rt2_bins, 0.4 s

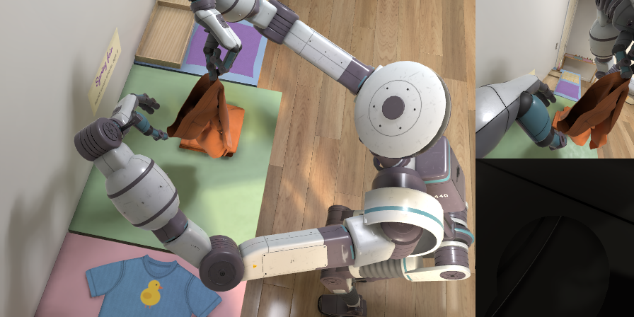R 658 -33 1291, 14 53 -84, -93 35 6, 0, tips 11 63 146, 28 53 149, 9 56 79. L 792 68 1177, -57 -35 -74, -52 85 0, 79, tips 21 -8 154, 30 -108 155, 6 -108 154. Base. Camera 481 874 2389, 5 -52 -85, -98 -19 6

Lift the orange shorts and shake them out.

0 128 128 128 128 128 128 255 128 128 128 128 128 128 128 128 128 117 126 118 129 129 136 84 128 128 128 128 128 128 128 128 128 128 128 128
